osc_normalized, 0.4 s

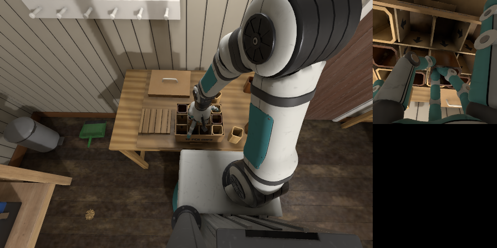R 381 144 150, 5 3 -100, 68 73 6, 6, tips 0 -11 144, 102 -34 138, 6 9 144, -6 10 144, -107 -35 133. Base. Camera 2 190 902, 42 2 -91, 4 -100 0

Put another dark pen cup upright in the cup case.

[0.004, 0.000, -0.191, 0.000, 0.000, 0.000, 1.00, 0.000, 0.000, 0.000, 0.000, 0.000, 0.000, 0.000, 0.000, 0.000, 0.000, 0.000, 0.000, 0.000, 0.000, 0.000, 0.000, 0.000, 0.000]
